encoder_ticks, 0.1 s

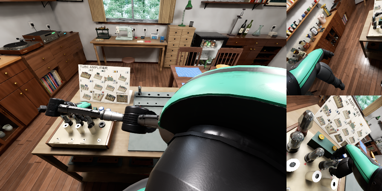R joints 46 7 -43 64 -5 -100 80, 570 -164 138, -12 -9 -99, 58 -81 1, 25, tips 13 23 124, 23 63 126, 6 65 125, -10 42 56, -22 42 51. L joints 10 62 46 127 78 -116 17, 312 413 494, 0 0 -100, -100 0 0, 96, tips 15 12 123, 21 -106 124, 4 -106 125, -13 -107 122, -28 -104 102. Torso joints 373. Base. Head -50 40. Camera 65 -65 660, 47 -58 -66, -77 -64 2
2570,2132,1558,2778,1989,908,2955,25,13,23,124,23,63,126,6,65,125,-10,42,56,-22,42,51,2157,2753,2575,3497,2935,733,2242,96,15,12,123,21,-106,124,4,-106,125,-13,-107,122,-28,-104,102,373,0,0,2048,1477,2508

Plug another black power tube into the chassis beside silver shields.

2577,2140,1566,2813,1992,876,2937,29,13,21,124,23,68,126,6,69,125,-10,42,57,-22,42,51,2157,2752,2576,3498,2935,733,2242,96,15,12,123,21,-106,124,4,-106,125,-13,-107,122,-28,-104,102,374,0,0,2048,1477,2508
